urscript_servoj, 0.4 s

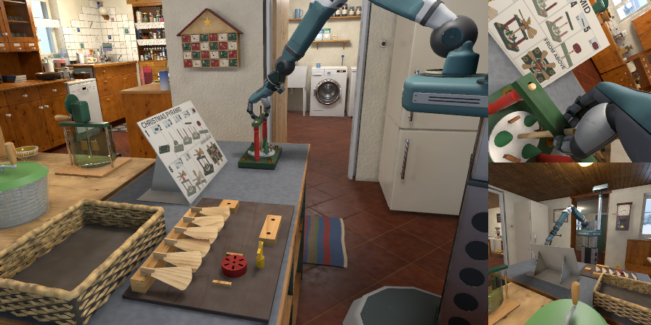R joints -1 52 92 -1 -25, 701 6 191, 5 -26 -96, 94 35 -4, 24, tips 16 26 124, 21 65 126, 4 65 125. Torso joints 800. Base. Camera -15 1165 479, 54 -77 -34, -83 -56 -3
servoj([-0.0108, 0.9002, 1.6087, -0.0189, -0.4426])
rq_move(192)
set_thumb([0.016, 0.026, 0.124])
set_index([0.021, 0.065, 0.126])
set_middle([0.004, 0.065, 0.125])
set_torso([0.800])
set_base([0.000, 0.000, 0.0000])

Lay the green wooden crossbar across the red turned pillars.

servoj([-0.0111, 0.9014, 1.6081, -0.0184, -0.4427])
rq_move(166)
set_thumb([0.015, 0.020, 0.124])
set_index([0.021, 0.070, 0.126])
set_middle([0.004, 0.070, 0.125])
set_base([0.000, 0.000, -0.0001])
